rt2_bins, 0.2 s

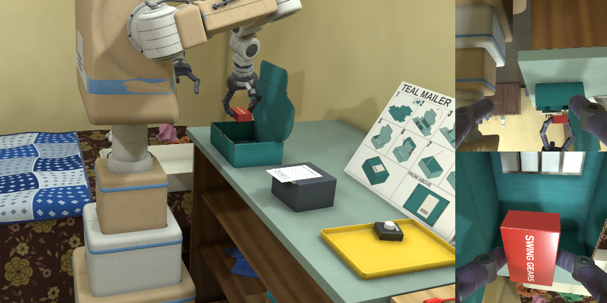R 358 69 943, 16 37 -92, -99 7 -14, 40, tips 0 -28 146, 0 28 147. L 280 441 922, -1 -82 -57, 100 -2 0, 70, tips 0 44 146, 0 -43 147. Base. Camera -201 -1287 1336, 34 88 -34, 94 -34 5

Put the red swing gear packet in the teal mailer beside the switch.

0 128 128 116 128 128 128 204 128 128 128 128 128 128 128 128 128 128 128 128 114 128 128 128 128 128 128 128 128 128
